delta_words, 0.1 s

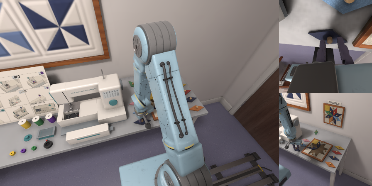R 8 684 402, -1 100 0, 81 1 59, 27. Camera 717, 0 74 67, 100 0 0

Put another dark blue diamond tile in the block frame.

R right 2 down 7 away 1 tipaway 0
